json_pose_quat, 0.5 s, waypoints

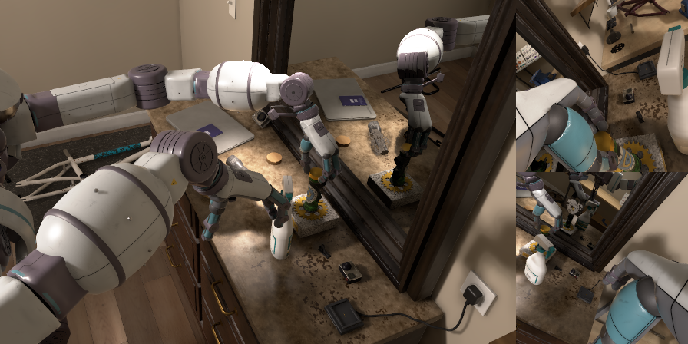R 576 -384 1325, 0 0 -100, 100 0 0, 119, tips 21 -14 152, 30 130 154, 6 130 155. L 933 -75 1103, 3 -1 -100, -40 92 -2, 37, tips 26 -27 154, 30 -84 154, 6 -86 154. Base. Camera 314 -1003 2052, 32 68 -66, 92 -38 5
{"right": {"position": [0.576, -0.384, 1.325], "rotation": [0.001, 0.707, 0.707, 0.000], "gripper": 0.119, "thumb": [0.021, -0.014, 0.152], "index": [0.030, 0.130, 0.154], "middle": [0.006, 0.130, 0.155]}, "left": {"position": [0.933, -0.075, 1.103], "rotation": [0.012, -0.205, 0.979, -0.007], "gripper": 0.037, "thumb": [0.026, -0.027, 0.154], "index": [0.030, -0.084, 0.154], "middle": [0.006, -0.086, 0.154]}, "base": [0.000, 0.000, 0.000]}

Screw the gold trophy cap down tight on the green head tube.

{"right": {"position": [0.578, -0.384, 1.324], "rotation": [0.000, 0.707, 0.707, 0.000]}, "left": {"position": [0.934, -0.074, 1.100], "rotation": [0.009, -0.103, 0.995, -0.007], "gripper": 0.016, "thumb": [0.018, -0.053, 0.146], "index": [0.030, -0.072, 0.151], "middle": [0.006, -0.077, 0.151]}}
